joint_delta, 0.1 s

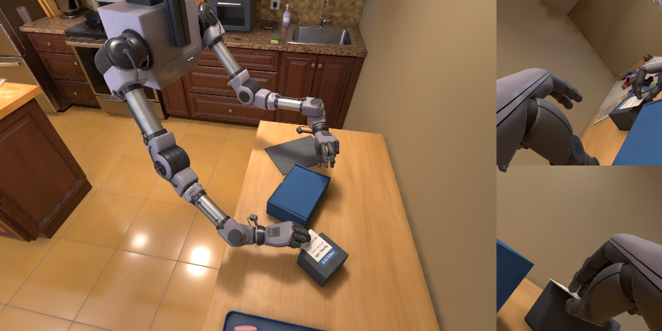R joints 34 15 35 132 -42 -124, 709 -251 80, 76 33 -56, 51 22 83, 8, tips 15 34 125, 21 56 126, 5 57 125, -11 40 66, -27 37 59. L joints 35 -2 63 74 -59 -76, 680 36 165, 37 -60 -71, -37 60 -71, 91, tips 15 7 125, 25 -100 125, 5 -100 125, -11 -40 66, -27 -38 59. Torso joints 620. Base. Camera 739 -720 858, -32 63 -71, 89 46 0

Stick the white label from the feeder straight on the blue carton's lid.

R500500500500500500492t500505500i499495500m500495500r500500500l500500500 L500500500500500500499t500500500i500500500m500500500r500500499l500500500 B500500500
